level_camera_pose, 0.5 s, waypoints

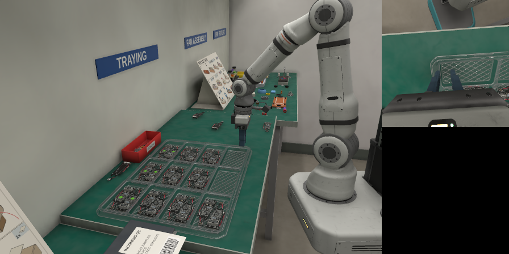R 190 483 1090, 0 100 -1, -29 -1 -96, 25. Base. Camera 1410, -1 35 94, 100 3 0
R547621522500600499471499404025 B500500500

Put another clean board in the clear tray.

R571621567501600499472500404025
